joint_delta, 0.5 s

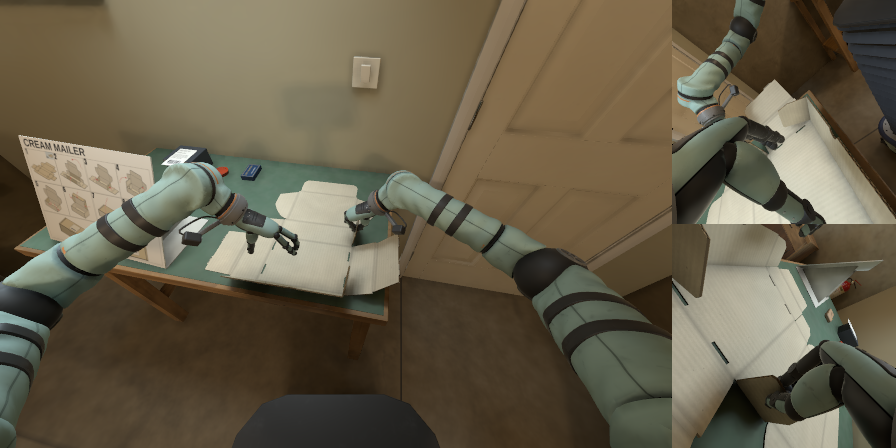R joints 63 36 -51 79 97 -68 -26, 576 -57 58, 21 -2 -98, 11 99 0, 0, tips 14 32 104, 17 41 105, 3 41 105. L joints 51 56 -35 109 122 -89 -12, 445 144 134, 0 -2 -100, 0 100 -2, 81, tips 12 10 103, 18 -88 105, 3 -90 105. Torso joints 231. Base. Head 0 40. Camera 151 1 553, 67 0 -75, 0 -100 0

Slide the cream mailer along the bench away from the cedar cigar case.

R474548534488589458385500t504530484i498479489m502490494 Lt500500500i500499500m500500500 B500500500
